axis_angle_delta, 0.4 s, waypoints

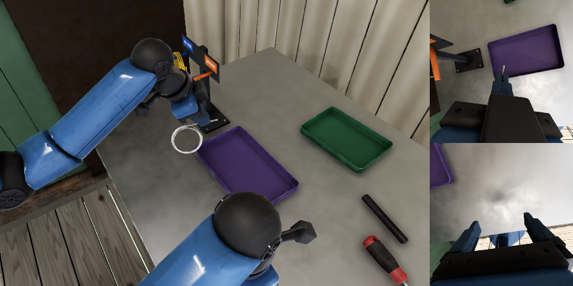R 520 76 981, 4 9 -100, 36 -93 -7, 94. L 499 446 1015, 38 23 -90, 3 -97 -23, 3. Base. Camera 460 -112 1521, 8 68 -73, 99 -15 -3

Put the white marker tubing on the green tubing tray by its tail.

right position: 0.0 0.1 0.0
left position: 0.0 0.0 0.0; gripper: 0.3
base: 5.8 2.4 -5.8
